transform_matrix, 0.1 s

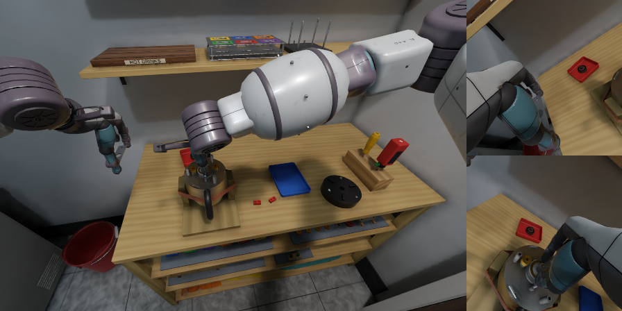R 627 7 208, 5 0 -100, 100 0 5, 14, tips 21 33 153, 23 81 155, 9 54 84. L 638 233 279, 0 1 -100, -100 0 0, 60, tips 22 -3 153, 21 -110 155, 8 -56 79. Base. Head -10 42. Camera 203 -14 620, 73 -13 -67, -17 -99 0
right matrix: 0.000 0.999 0.046 0.627 1.000 0.000 0.001 0.007 0.001 0.046 -0.999 0.208; gripper: 0.014; thumb: 0.021 0.033 0.153; index: 0.023 0.081 0.155; middle: 0.009 0.054 0.084
left matrix: 0.004 -1.000 -0.002 0.638 -1.000 -0.004 0.007 0.233 -0.007 0.002 -1.000 0.279; gripper: 0.060; thumb: 0.022 -0.003 0.153; index: 0.021 -0.110 0.155; middle: 0.008 -0.056 0.079
base: 0.000 0.000 0.000
head: -0.173 0.734

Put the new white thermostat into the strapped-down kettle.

right matrix: 0.000 0.999 0.046 0.627 1.000 0.000 0.001 0.007 0.001 0.046 -0.999 0.210; gripper: 0.012; thumb: 0.021 0.035 0.153; index: 0.023 0.080 0.155; middle: 0.009 0.054 0.089
left matrix: 0.004 -1.000 -0.002 0.637 -1.000 -0.004 0.007 0.233 -0.007 0.002 -1.000 0.279; gripper: 0.045; thumb: 0.022 -0.025 0.153; index: 0.023 -0.089 0.155
head: -0.176 0.734
